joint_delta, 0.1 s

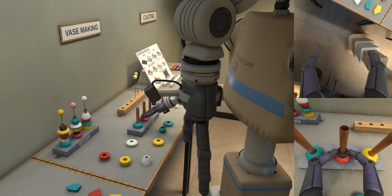R joints -20 15 2 107 17 -37 108, 393 -450 60, 75 -34 -57, -41 -91 1, 27, tips 0 -22 146, 0 21 147. L joints -16 147 18 119 -51 41 -118, 323 368 371, 0 0 -100, 0 -100 0, 126, tips 0 75 146, 0 -74 147. Torso joints 613. Base. Camera 418 744 640, -3 -93 -38, -100 3 -1

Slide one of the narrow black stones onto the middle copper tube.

R501501500497498501501485t500502499i500497499 B500500500
